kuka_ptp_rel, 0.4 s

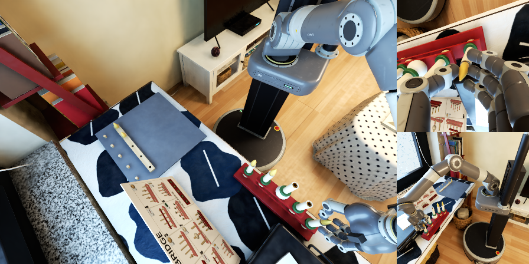R joints -31 51 18 73 -45 82 -27, 549 393 186, -4 -20 -98, 53 83 -19, 13, tips 0 -18 176, 30 15 177, 0 18 179, -30 12 177. Torso joints 786. Base. Camera 792 99 831, -39 -30 -87, -55 83 -4

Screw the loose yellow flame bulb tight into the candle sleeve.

PTP_REL {A1 -3.67, A2 -0.58, A3 -6.13, A4 -0.28, A5 5.38, A6 -0.96, A7 32.00}
GRIP(0.0)
